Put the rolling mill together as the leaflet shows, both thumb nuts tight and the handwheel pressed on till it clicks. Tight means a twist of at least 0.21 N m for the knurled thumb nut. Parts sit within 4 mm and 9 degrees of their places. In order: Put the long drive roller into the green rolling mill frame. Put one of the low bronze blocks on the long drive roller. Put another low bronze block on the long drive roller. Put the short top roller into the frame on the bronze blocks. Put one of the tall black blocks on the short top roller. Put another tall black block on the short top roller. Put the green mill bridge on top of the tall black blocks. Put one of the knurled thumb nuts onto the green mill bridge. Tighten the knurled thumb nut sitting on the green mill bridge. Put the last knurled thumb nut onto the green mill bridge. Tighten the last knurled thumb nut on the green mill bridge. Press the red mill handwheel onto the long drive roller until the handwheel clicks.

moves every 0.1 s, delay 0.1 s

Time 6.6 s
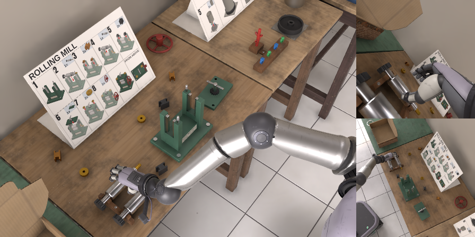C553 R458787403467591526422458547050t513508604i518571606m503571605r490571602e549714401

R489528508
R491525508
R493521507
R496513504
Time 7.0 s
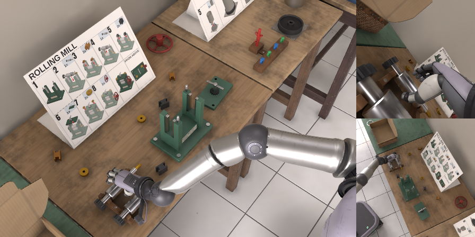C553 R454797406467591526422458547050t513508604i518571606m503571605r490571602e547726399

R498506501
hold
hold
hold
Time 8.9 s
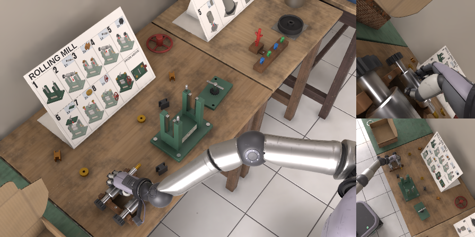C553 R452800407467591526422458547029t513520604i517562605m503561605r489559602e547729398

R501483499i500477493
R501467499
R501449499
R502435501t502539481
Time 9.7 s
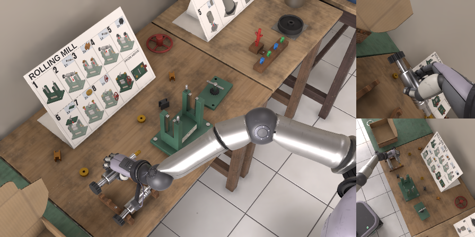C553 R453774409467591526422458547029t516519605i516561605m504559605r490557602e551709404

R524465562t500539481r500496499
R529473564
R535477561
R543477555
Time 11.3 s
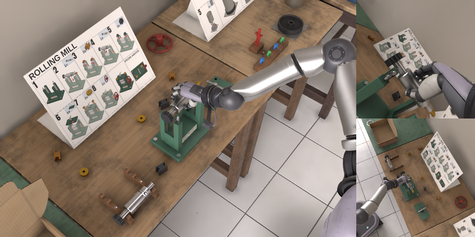C553 R502761461467591526422458547029t511518604i519560605m504559605r489559602e601694444

hold
Rt504540481m500489496r501495499
hold
R501495497
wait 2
R500502496502504499500t505540481
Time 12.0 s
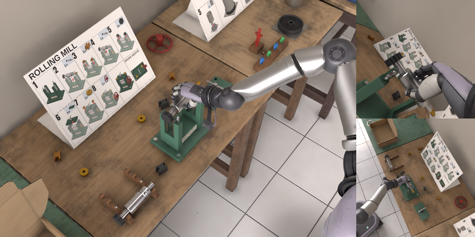C553 R502761461467591526422458547029t511518604i519560605m503560605r490559602e600693444

R500508495504508497500e483503497
R499514495504508497500e481505497
R500515496
R501519497
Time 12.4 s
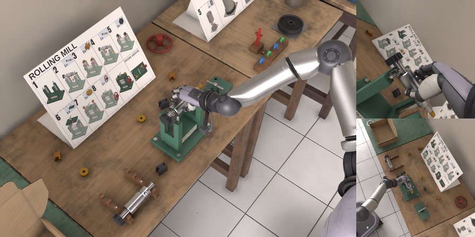C553 R501764460471591531424459551029t512518604i519560605m503559605r490559602e596694443

R502523498
R502529498
R501533498
R501531497
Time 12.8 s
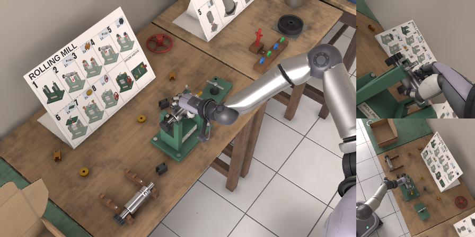C553 R501773460472591532425459551029t512518604i519560605m503560605r490559602e592699444

R501526498
R502518498
R502511498
R502504497t505540481i498480493r500495499
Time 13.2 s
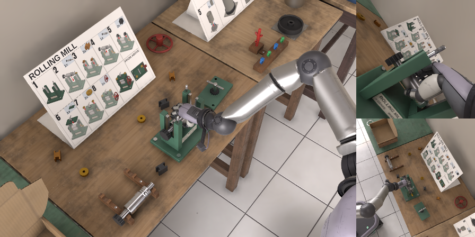C553 R501785460472590532425459551029t512518604i519560605m503560605r490559602e588705445

R501502497
hold
hold
R501499498t504531489i500485496m501491497r500496499
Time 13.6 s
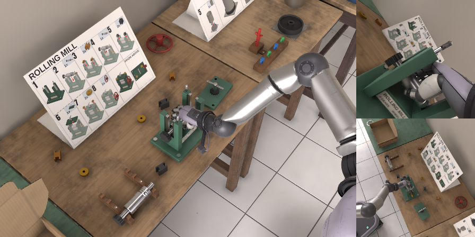C553 R501787460472590532425458551029t512518604i517560605m503560605r490559602e587707445

Rt501511498i500495499m500497499r500499500
Rt500499500i500501500m500501500r500501500
Rt500498500i500502500m500502500r500502500
Rt500497500i500503500m500503500r500503500
Rt500497500i500504500m500504500r500504500
Rt501493500i500508500m500508500r500507500
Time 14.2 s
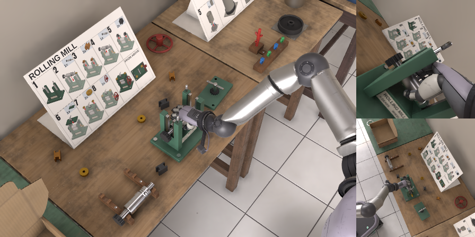C553 R501787460472590532425458551036t512515605i517564605m503563605r490562602e587707445

Rt501495500i500505500m500505500
Rt501498500i500501500m500502500
hold
Rt500501500
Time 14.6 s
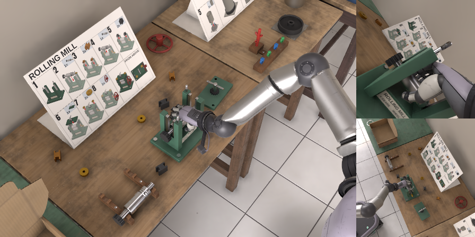C553 R501787460472590532425458551045t513510605i517568605m503568605r490568602e587707445

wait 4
R500500500
hold
hold
hold
R503489496t500497500i500503500m500503500r500503500
R505477493e513488501
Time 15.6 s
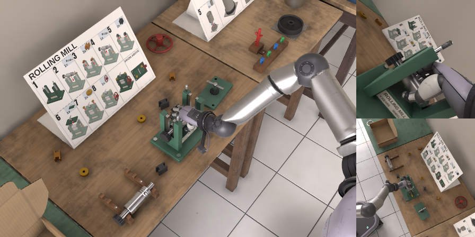C553 R501787460472590532425458551044t513511605i517568605m503568605r490568602e587707445

R506460492e519478499
R504447494e522472496
R502437497500498500500e525466493
R500434496500495499500e527466490
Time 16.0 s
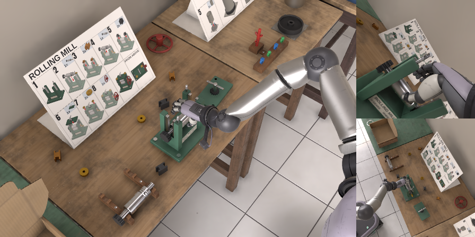C553 R503775458472590532425458551050t513508605i517571605m503571605r489571602e592700445

R497440484500488499500
R493450469501481499500
R489470451501477500500
R485490439501476500500
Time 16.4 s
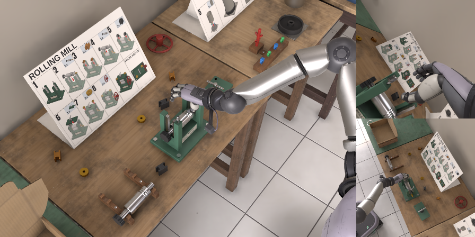C553 R502754453469591529419459541050t513508605i517571605m503571605r489571602e601689441

R485513437501476499500
R486528444501476499500e483519509
R491534462500480500500
R496532480500485500500
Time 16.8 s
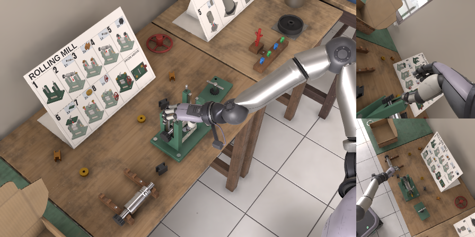C553 R497755432462590520410459515050t513508605i517571605m503571605r489571602e598689440

R499521493
R500510497500496500500
hold
hold
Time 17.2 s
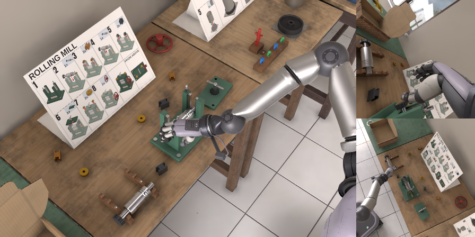C553 R496764427460590515409459503050t513508605i517571605m503571605r489571602e595696444

hold
hold
B506499502
B517497504
B530495507
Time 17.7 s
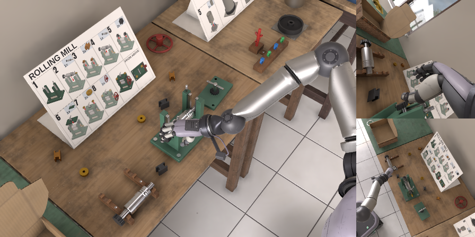C553 R496764427460590514409459502050t513508605i517571605m503571605r489571602e595696444

B542493510
B551492512
B558491514
B562490515
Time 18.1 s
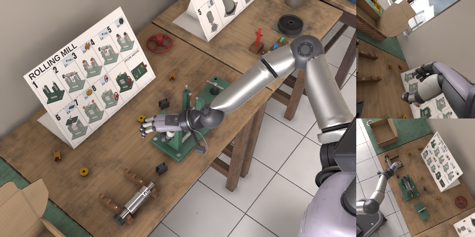C553 R476764433459590513409459499050t513508605i517571605m503571605r489571602e571696454

B565489516
B564490515
B561490515
B555491513
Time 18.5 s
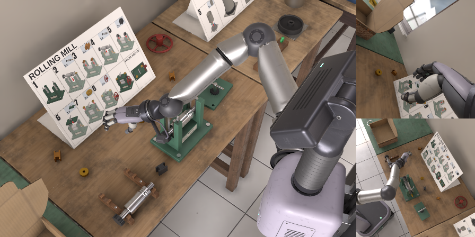C553 R451764439459591511409459496050t513508605i517571605m503571605r489571602e549696463

B547492511
B537494509
B526496507
B514498504
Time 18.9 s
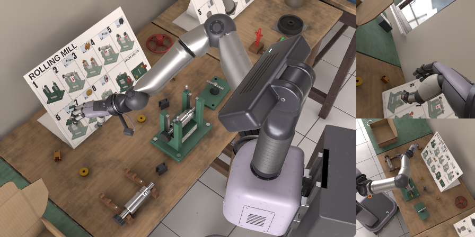C553 R429765443459591510409459492050t513508605i517571605m503571605r489571602e526696471

hold
hold
hold
hold
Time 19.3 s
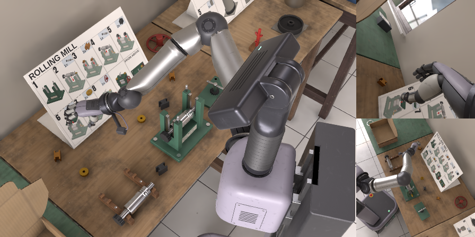C553 R426764443458590510409459492050t513508605i517571605m503571605r489571602e522696472

hold
hold
hold
R499500499500500499500
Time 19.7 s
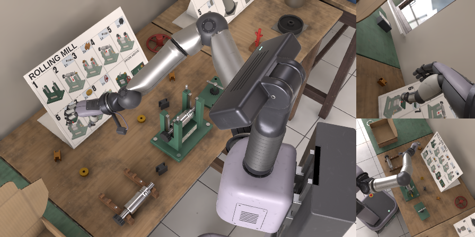C553 R425764443459591510409459492050t513508605i517571605m503571605r489571602e522696472

R490506499499499496500
R478514498498497492500
R464527498497495485500
R453538497496494480500
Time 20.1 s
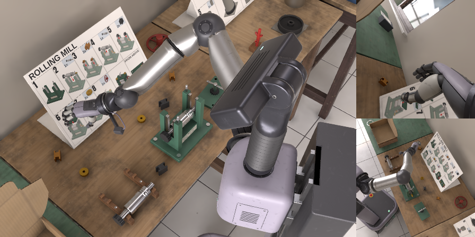C553 R423767443463592508407463491050t513508605i517571605m503571605r489571602e518695469

R449543498496494478500
R449542496496494479500
R460535495497494483500
R473528493498494487500
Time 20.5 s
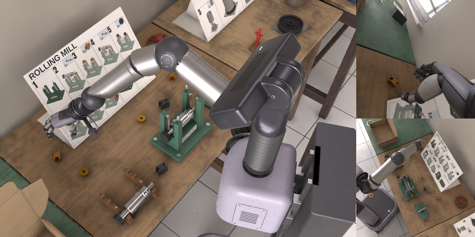C553 R404784443491600501402491484050t513508605i517571605m503571605r489571602e488700436

R487517496499497492500
R496508498
hold
hold
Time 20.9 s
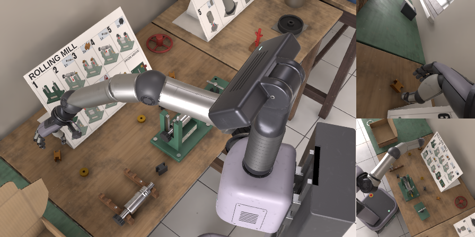C553 R399790441500600500402500480050t513508605i517571605m503571605r489571602e484709431

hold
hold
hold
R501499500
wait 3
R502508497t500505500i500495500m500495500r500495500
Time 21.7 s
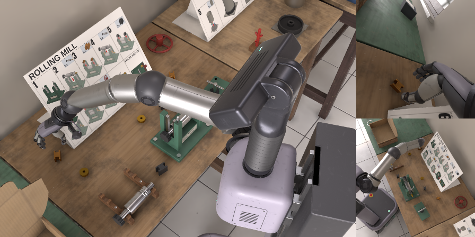C553 R400790441500600500402500480050t513508605i517571605m503571605r489571602e484709431

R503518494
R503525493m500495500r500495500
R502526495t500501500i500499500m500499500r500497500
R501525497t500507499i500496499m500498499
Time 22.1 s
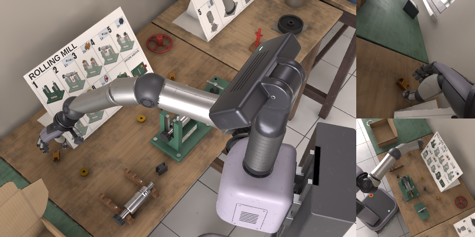C553 R400797440500600500402500480041t513512605i517566605m503566605r490566602e483711431

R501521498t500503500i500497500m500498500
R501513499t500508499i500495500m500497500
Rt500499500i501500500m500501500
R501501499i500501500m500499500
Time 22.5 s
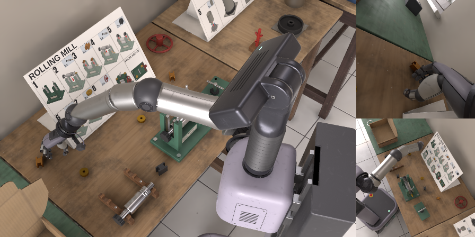C553 R400804439500600500402500480032t513518604i517562605m503563605r490564602e482717432

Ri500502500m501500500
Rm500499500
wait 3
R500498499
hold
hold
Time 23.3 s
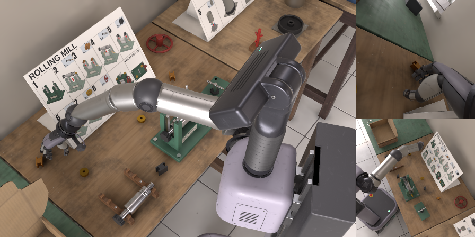C553 R400804439500600500402500480035t513515604i517564605m503563605r490564602e482717432

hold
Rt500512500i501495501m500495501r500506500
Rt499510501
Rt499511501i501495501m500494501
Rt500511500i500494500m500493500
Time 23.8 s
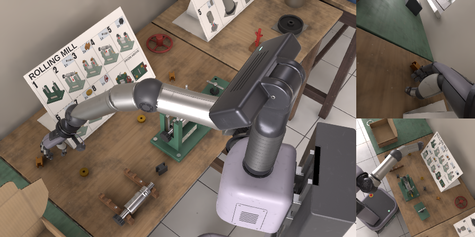C553 R400804439500600500402500480023t512524605i518560606m503559606r490569602e482718432

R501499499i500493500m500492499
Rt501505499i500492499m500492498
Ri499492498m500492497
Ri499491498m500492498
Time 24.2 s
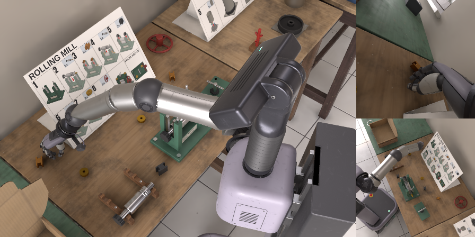C553 R400804439500600500402500480005t513533605i518551606m503550605r490570602e482717432

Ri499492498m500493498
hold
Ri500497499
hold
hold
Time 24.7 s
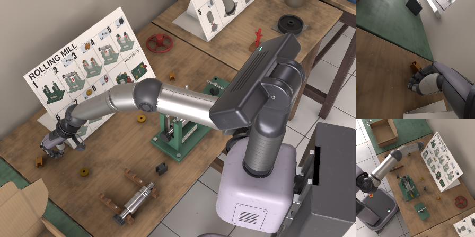C553 R400804439500600500402500480000t513532604i518543604m503542602r490570602e482717432

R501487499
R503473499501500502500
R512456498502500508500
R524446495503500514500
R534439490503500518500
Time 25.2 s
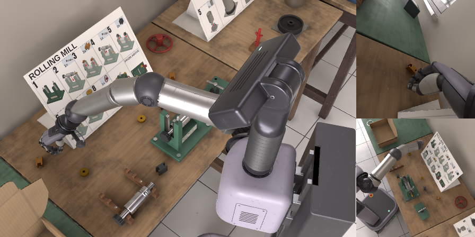C553 R401796439497600501402497480000t513532604i518543604m503542602r490570602e484710434

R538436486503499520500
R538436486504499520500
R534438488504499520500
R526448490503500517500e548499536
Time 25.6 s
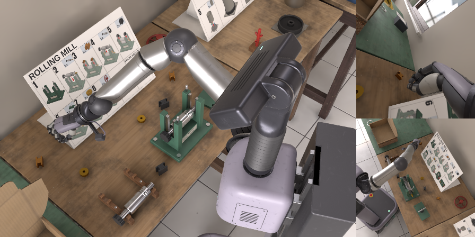C553 R413774437473596504405475480000t513532604i518543604m503542602r490570602e505695458

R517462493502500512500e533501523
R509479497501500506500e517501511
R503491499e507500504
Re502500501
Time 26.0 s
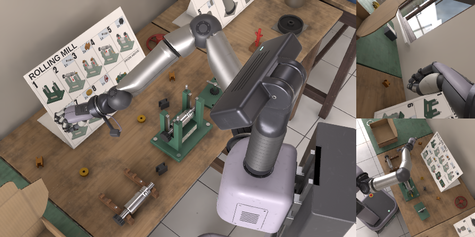C553 R420759434457590507411460479000t513532604i518543604m503542602r490570602e518694468

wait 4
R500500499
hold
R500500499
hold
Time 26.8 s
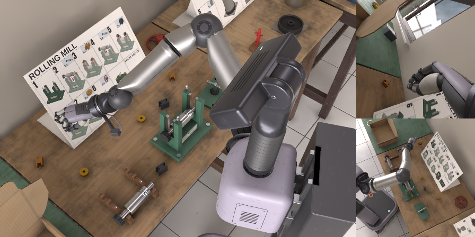C553 R420759435457590507411460479000t513532604i518543604m503542602r490570602e518694469

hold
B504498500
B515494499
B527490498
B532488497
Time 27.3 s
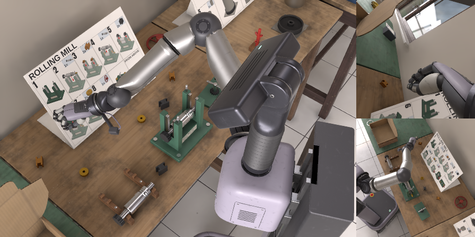C553 R418758437457590507411459479000t513532604i518543604m503542602r490570602e516695470

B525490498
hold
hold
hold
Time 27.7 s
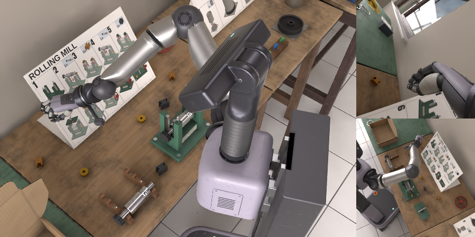C553 R409760444458590507411460480000t513532604i518543604m503542602r490570602e508695477

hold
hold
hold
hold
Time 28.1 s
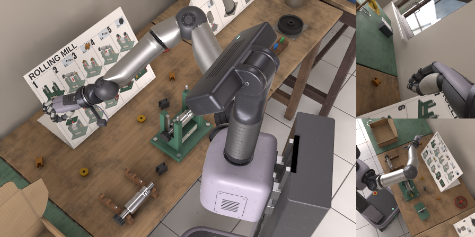C553 R410759443458590507411460480000t513532604i518543604m503542602r490570602e508695476

hold
R491508496499500496500t500493500i500510502m500511503r500486500
R479519494498499491500t500485500i501519502m500518503r500491500
R467533491498498485500t500484500i500519501m500515502r500497500
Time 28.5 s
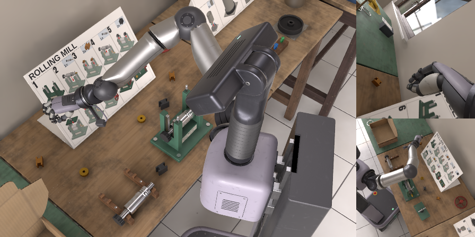C553 R408760443460591506410462480005t513529604i518548605m503548604r489564603e507694476

R460541489497498482500m500512500
R458546488497498481500m500507500
R458546489497499481500e434521404
R462541489497498483500e445542416
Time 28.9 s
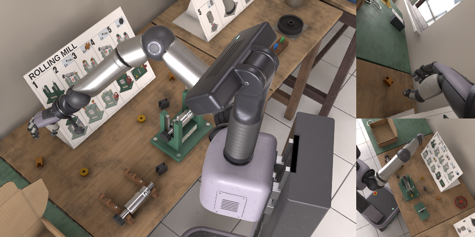C553 R395776439481598502404482478034t513516604i518563605m503563605r489564602e488692454

R472536490498498485500
R482528491499499489500
R492516495500500494500
R498506498500500498500
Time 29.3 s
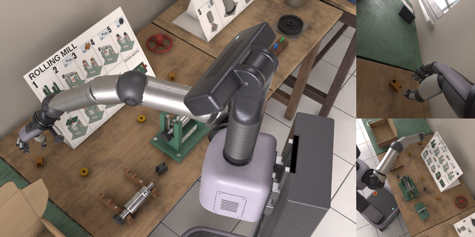C553 R386789436499600500403499477035t513515604i518563605m503564605r489564602e472707430

hold
hold
hold
hold
hold
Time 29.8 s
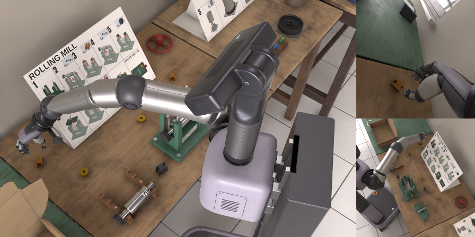C553 R386790435500600500403500476035t513515604i518563605m503564605r489564602e471710429

R501498499
hold
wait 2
R502508497
R503518494
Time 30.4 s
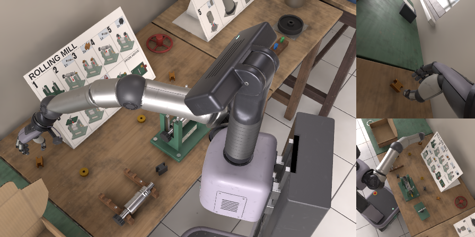C553 R386790435500600500403500476035t513515604i518563605m503564605r489564602e471710429

R503526494
R502528495
R501526497
R501522498
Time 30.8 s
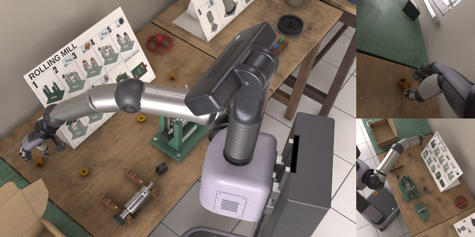C553 R387799434500600500403500476035t513515604i518563605m503564605r489564602e471714429

R501513499500500500500
hold
hold
hold
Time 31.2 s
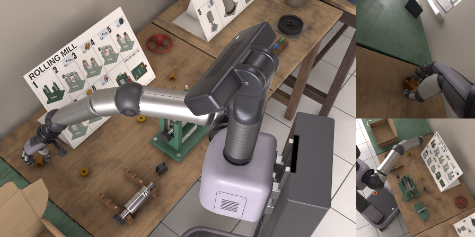C553 R387804434500600500403500476035t513515604i518563605m503564605r489564602e470719430

R500499499
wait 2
R501499499t500508500i500494500m500494500r500506500
Rt499511501i501495501m500495501
Rt499511501i501495501m500494501
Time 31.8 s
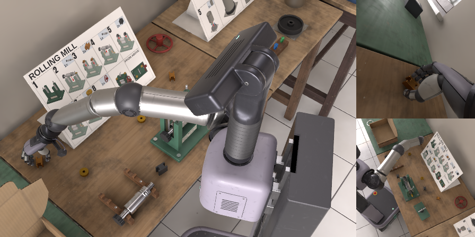C553 R387804434500600500403500476033t513517604i518562605m503563605r489566602e470719430

Rt500512500i501495501m500494500
Ri500494500m500493499
Rt501510498i500493499m500492498
Rt501514496i499491498m500492498
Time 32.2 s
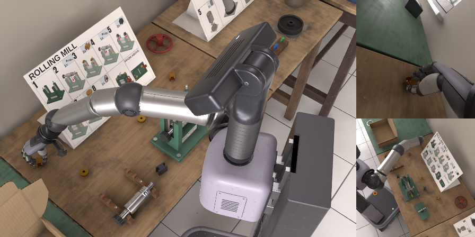C553 R387804434500600500403500476017t512527606i519557607m503557606r489570602e470719430

Rt501515496
Rt501517495
Rt501519495
Rt501520494
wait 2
R500489499
R502478500500500501500
